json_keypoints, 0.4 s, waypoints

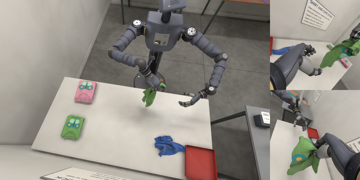R 589 -11 495, 6 13 -99, 52 84 14, 2, tips 16 37 126, 21 54 127, 4 54 127, -13 47 122, -28 49 109. L 590 220 369, -18 -88 -44, -98 21 -2, 65, tips 15 -6 124, 21 -86 125, 4 -87 125, -13 -87 122, -27 -89 109. Base. Camera 1002 -98 1298, -41 -6 -91, -16 99 1
{"right": {"points": [582.0, -26.7, 613.9, 583.1, -20.0, 493.6, 594.5, -1.4, 496.7], "thumb": [16.2, 37.1, 125.7], "index": [21.0, 54.5, 126.5], "middle": [4.2, 53.7, 127.1], "ring": [-12.9, 47.4, 122.0], "little": [-27.6, 48.6, 109.3]}, "left": {"points": [611.8, 325.7, 421.4, 548.4, 229.0, 367.9, 632.0, 211.2, 369.5], "thumb": [15.0, -6.3, 124.1], "index": [21.1, -86.4, 125.2], "middle": [3.7, -87.2, 125.1], "ring": [-12.6, -87.1, 121.6], "little": [-27.3, -89.0, 109.3]}, "base": [0.0, 0.0, 0.000]}

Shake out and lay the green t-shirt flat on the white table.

{"right": {"points": [582.3, -17.3, 609.8, 583.2, -8.0, 489.7, 589.4, 10.8, 492.9], "thumb": [16.4, 57.1, 118.7], "index": [20.7, 42.8, 122.1], "middle": [4.2, 46.4, 123.6], "ring": [-12.8, 47.6, 122.0], "little": [-27.7, 49.4, 109.3]}, "left": {"points": [611.6, 323.6, 422.1, 547.6, 225.8, 371.9, 629.6, 207.7, 373.0], "thumb": [14.9, -7.0, 124.1], "index": [21.2, -86.9, 125.2], "middle": [3.7, -86.6, 125.1], "ring": [-12.6, -87.2, 121.6], "little": [-27.3, -88.0, 109.3]}}
